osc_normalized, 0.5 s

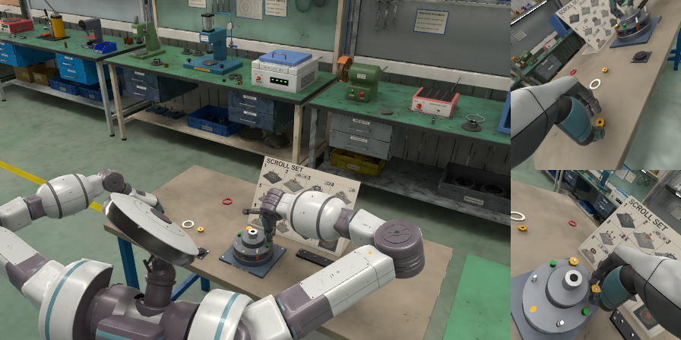R 712 -138 91, 1 1 -100, 98 20 1, 14, tips 21 41 153, 34 75 154, 9 77 154. L 702 372 43, 0 0 -100, -66 75 0, 31, tips 22 -32 153, 34 -83 154, 9 -83 154. Base. Camera -525 -457 1104, 83 25 -50, 29 -96 0

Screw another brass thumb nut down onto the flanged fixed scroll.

[0.007, 0.006, 0.021, 0.000, 0.000, 0.000, 0.73, -0.007, -0.057, 0.013, 0.006, 0.031, 0.003, -0.004, 0.025, 0.004, 0.000, 0.000, 0.000, 0.000, 0.000, 0.000, 0.48, 0.000, 0.000, 0.000, 0.000, 0.000, 0.000, 0.000, 0.000, 0.000, 0.000, 0.000, 0.000]
